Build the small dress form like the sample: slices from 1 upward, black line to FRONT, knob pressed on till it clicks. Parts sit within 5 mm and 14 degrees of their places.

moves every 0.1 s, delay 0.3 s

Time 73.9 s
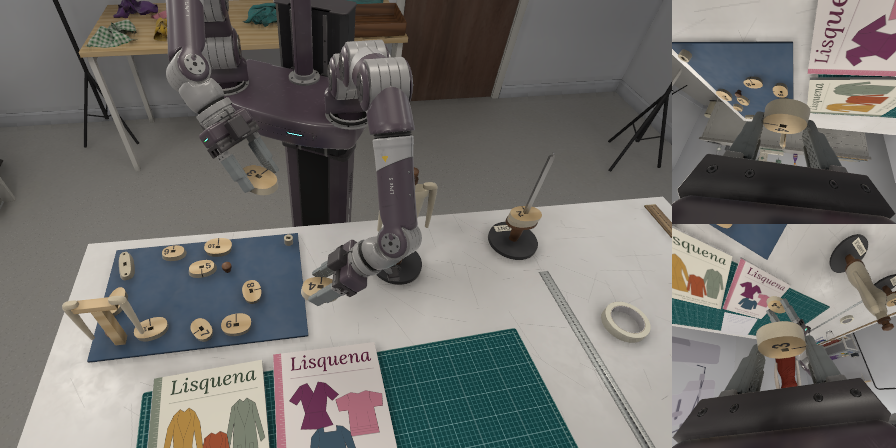C547 R463639410553574459561500579057e425561494 L489689382434575505492500400055e519596427

B489536546
B487544556
L503499502 B484551565
B482556572
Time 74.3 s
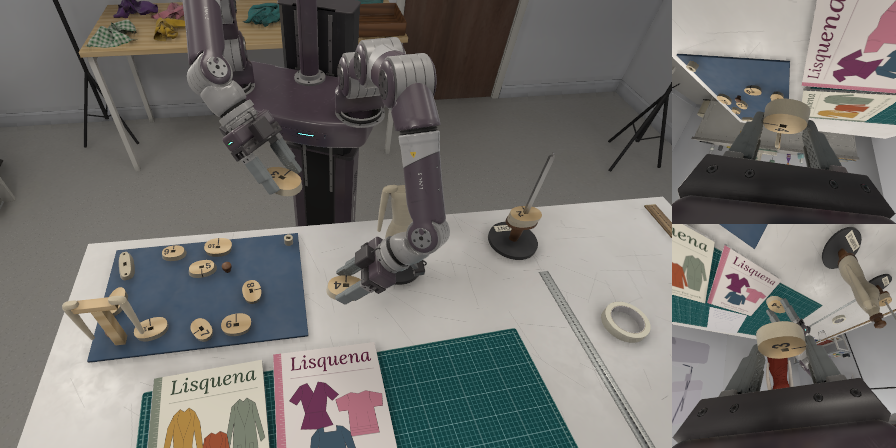C547 R479639409556574463555500584057e434561491 L506689383434575500499500400055e532596430

B480559576
R500498503 B479562580
B478563582
B479562581
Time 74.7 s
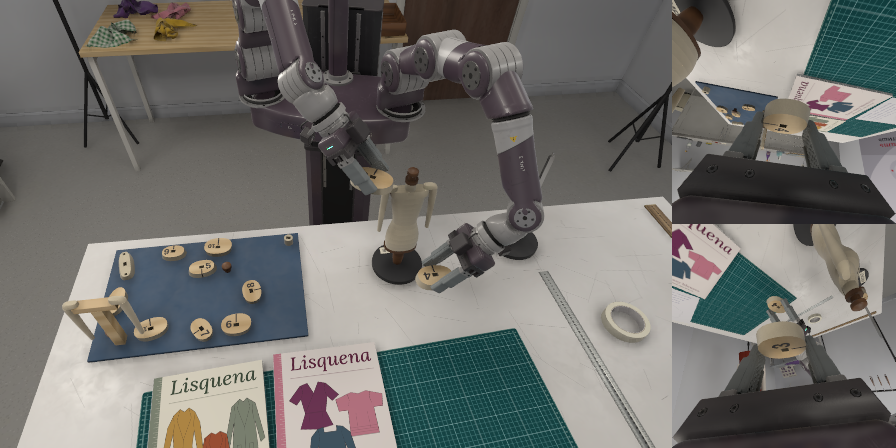C547 R526640412562574474538500593057e462561484 L557689392435575488518500402055e570596441

B480561579
B481558574
B482553568
B485547561
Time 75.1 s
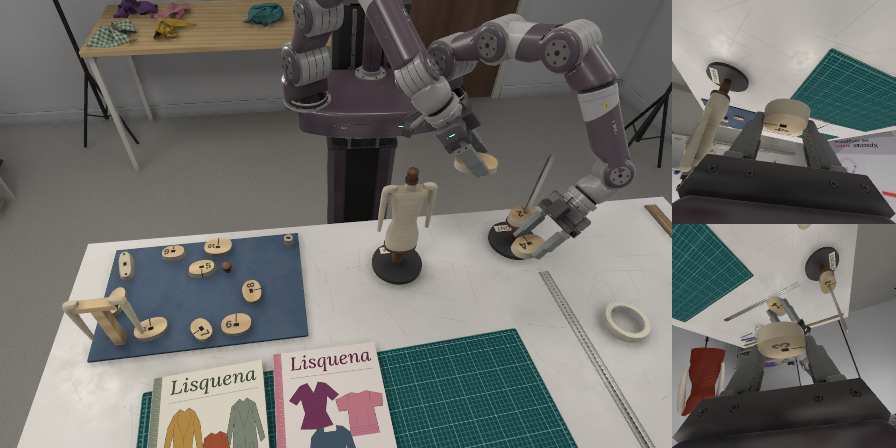C547 R579639428566574489515501599057e500561483 L615689416439574473541500409055e615596466

B488540551
B491532541
B493523529
B496513517
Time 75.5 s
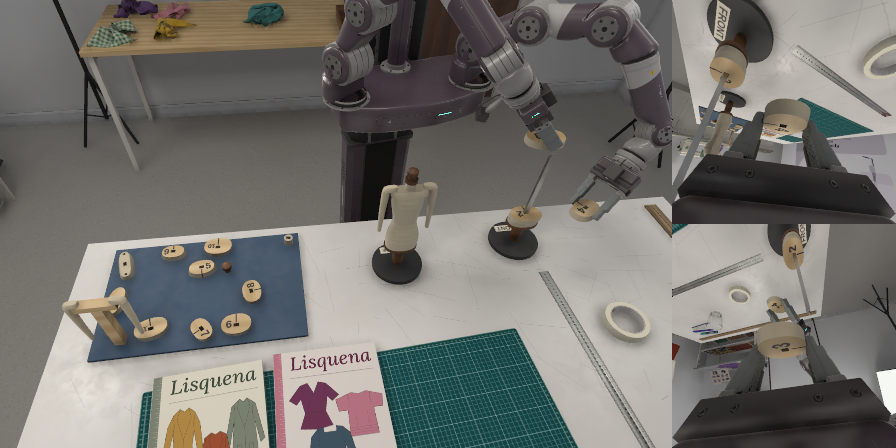C547 R619639450567574502496501600057e532561489 L656689445445574462557500418055e648596496

hold
hold
hold
hold
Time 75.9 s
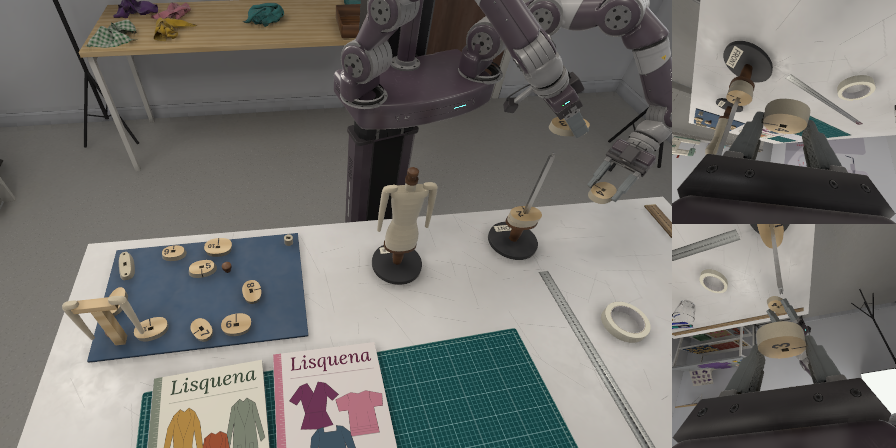C547 R633639460566574507489501599057e547561494 L671689458448574458563500423055e661596511

hold
hold
hold
hold
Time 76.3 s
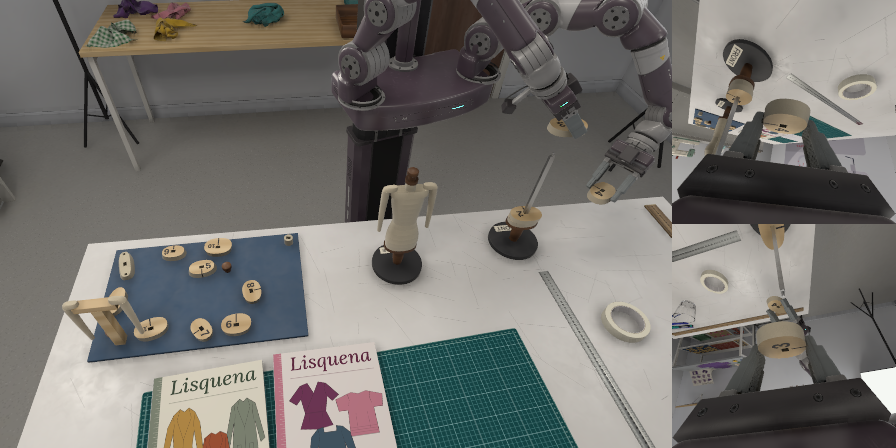C547 R632639459567574507489500599057e547561494 L670689457449575458563500422055e661596511

hold
hold
R499506502
R500515504
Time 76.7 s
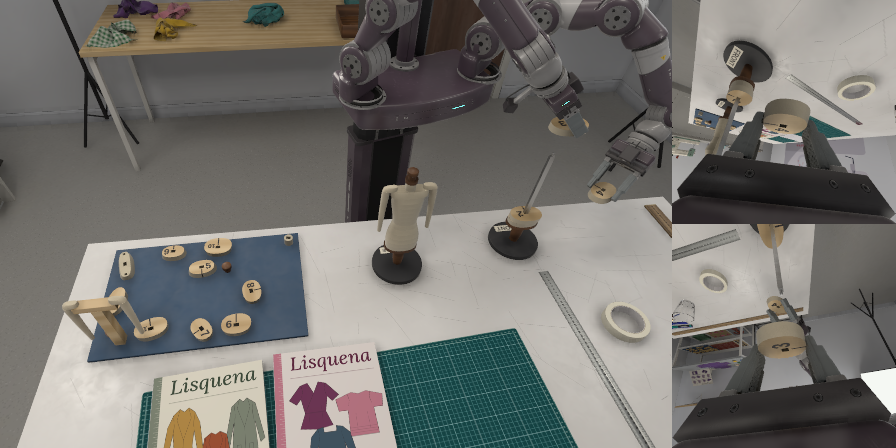C547 R633639460567574507489501599057e547561494 L670689457449575458563500422055e661596511

R499524505500499500500
R499528505
R498525504
R498518503
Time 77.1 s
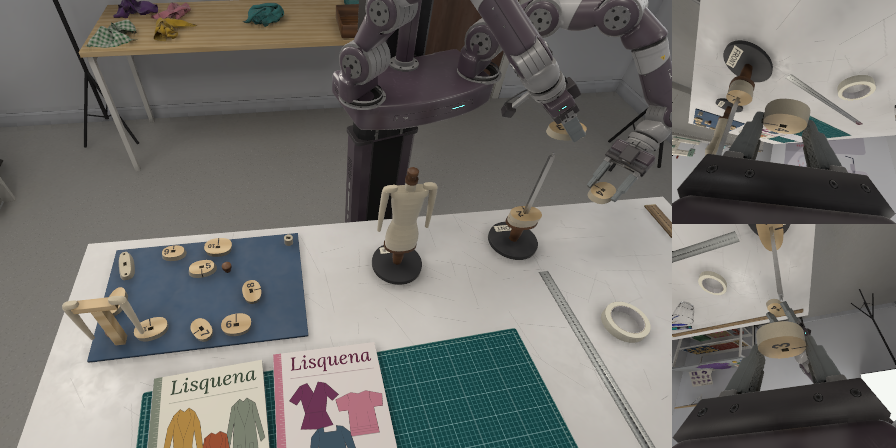C547 R633644461567574507489500599057e548562493 L670689457449575458563500422055e661596511

R498511503
R498505502
hold
hold
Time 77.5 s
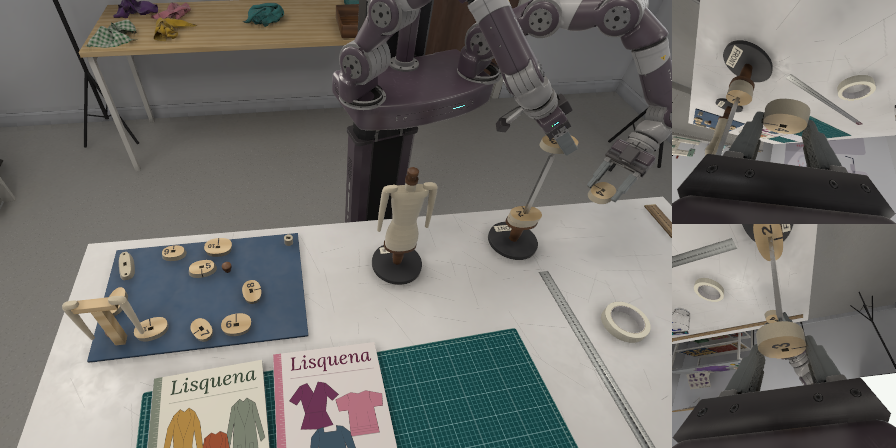C547 R633653462567574508488500599057e552565491 L670689457449575458563500422055e661596511

R499499501
hold
hold
hold
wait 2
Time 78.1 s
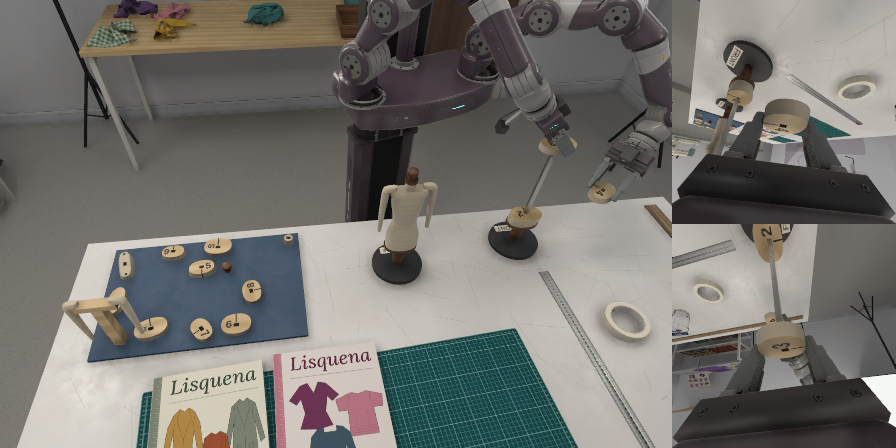C547 R633654462567574508488500599057e552566490 L670689457449575458563500422055e661596511

R499498500
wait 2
R498499501
R497501501501499500500
R496504500
R496506499
R497508499
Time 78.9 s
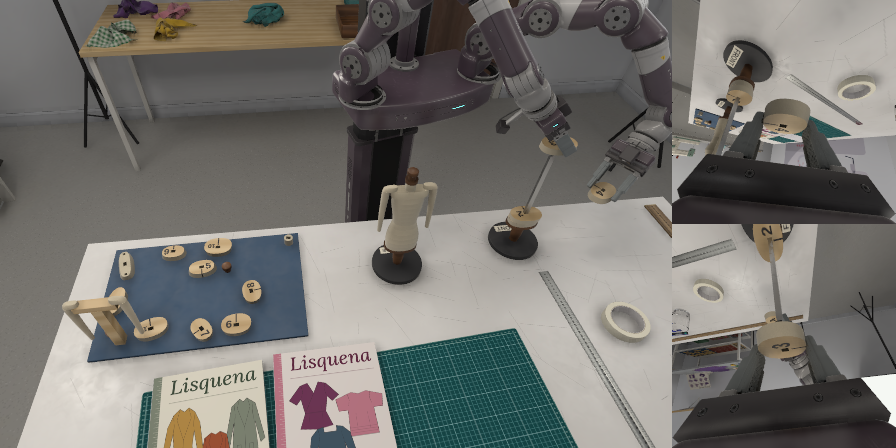C547 R633654462567574508488500599057e552566490 L670689457449575458563500422055e661596511

R498509500
R499509500
R498511501
R498513501
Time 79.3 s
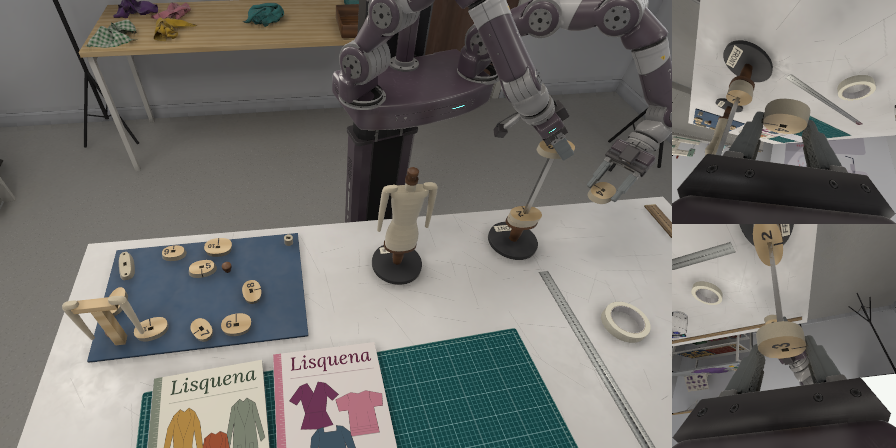C547 R632657462566574509487499599057e553567489 L670689457449575458563500422055e661596511

R498521501
R499532500
R499540500
R498543500
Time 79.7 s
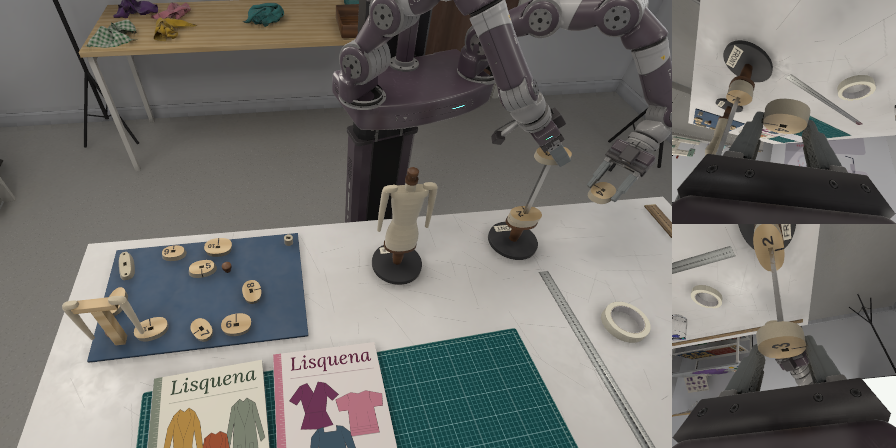C547 R632662462566574509487499599057e555570487 L670689457449575458563500422055e661596511

R498544501
R498544501
R498543501
R498543501
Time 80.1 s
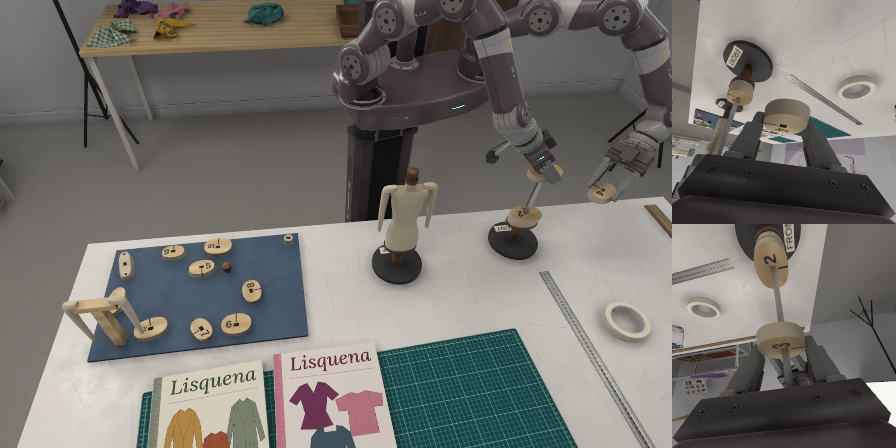C547 R632677461566574509487499599057e561579483 L670689457449575458563500423055e661596511

R498542500
R498538500
R498530501
R499518501
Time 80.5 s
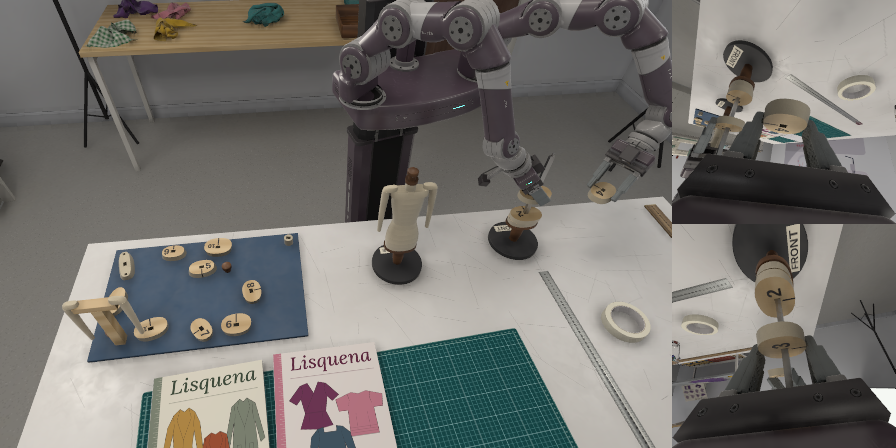C547 R632696462566574509487499599057e567592478 L670689457449575458563500423055e661596511

R499509501
hold
hold
R498501501500500501500
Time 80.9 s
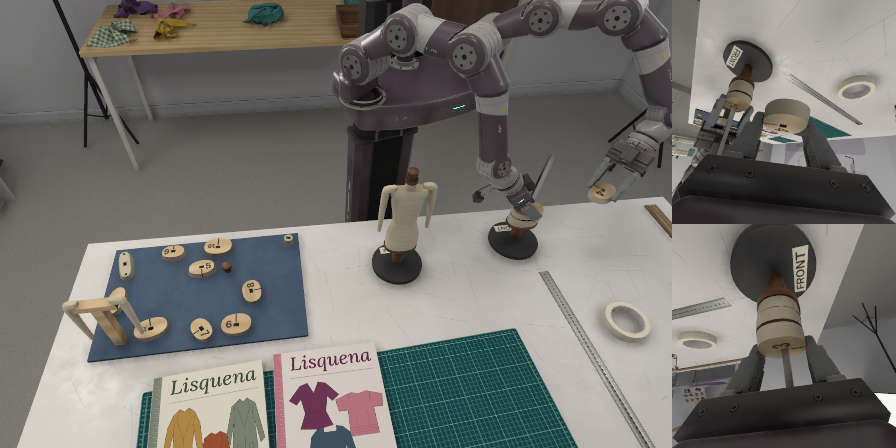C547 R632709462566574509487499599057e570603475 L670689457449575458563500422055e661596511

hold
hold
R498501501500500501514 L492489500500503500500
L484478500500506500500
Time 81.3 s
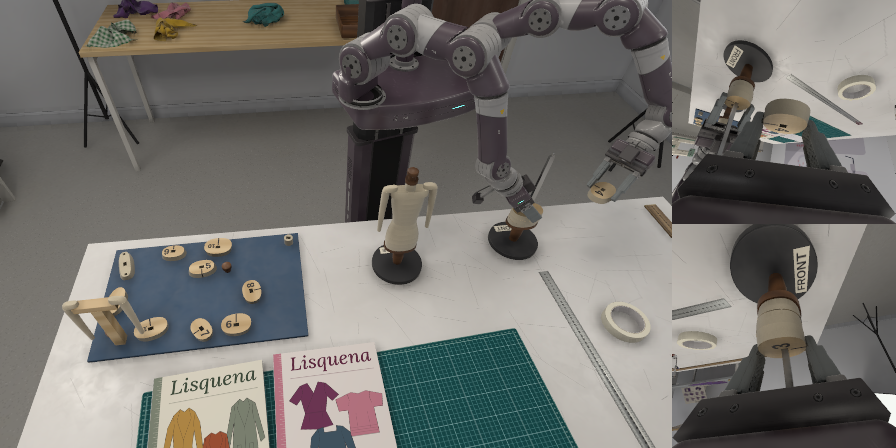C547 R632709462567574509487500599057e570603475 L670689457449575458563500422055e661596511

L474465499499510501500
R497497500 L466455499499513502500
R489492500 L462447499499515502500
R480486499 L460445500499515502500
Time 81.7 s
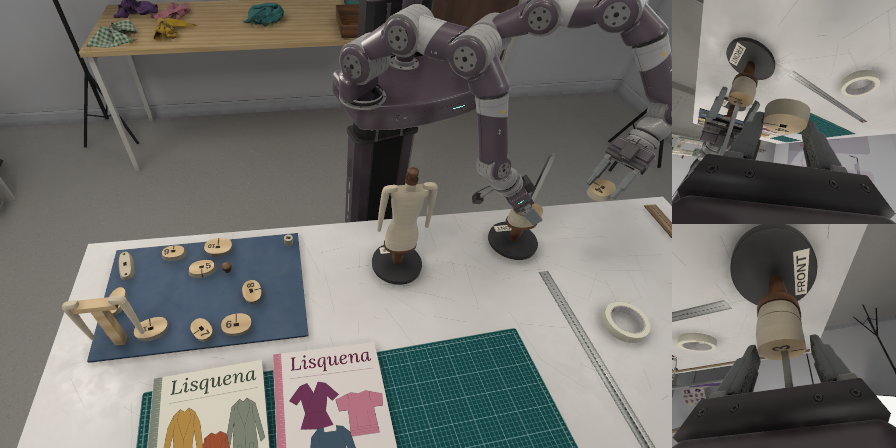C547 R632710462566575509487500599071e571603475 L668685457447575460560500420055e659593511

R470479499 L457445501499516501500
R462474501 L454450502499517501500
R454470509 L450465505500517501500
R449469516501500500500 L449481509501517500500
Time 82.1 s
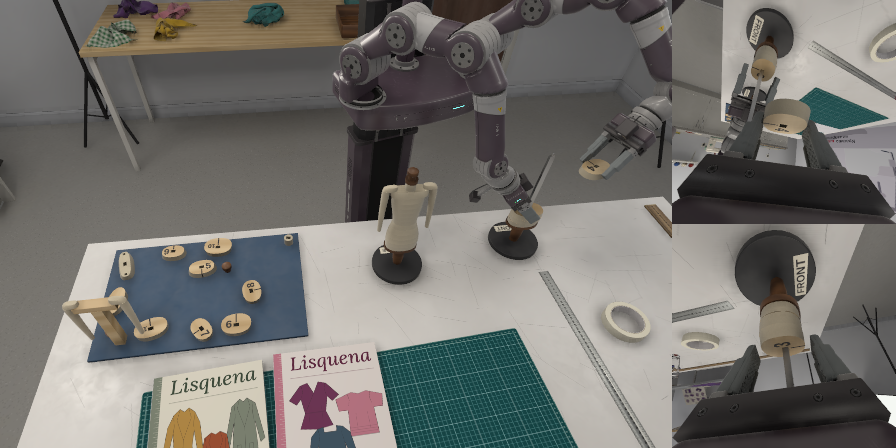C547 R629707461566575508487500599071e568600475 L653665456439573469544499410055e649580512

R449468519 L458497510501514499500
R453471519 L472506508501510499500
R463478516 L486508505501506499500
R476485511 L496505502
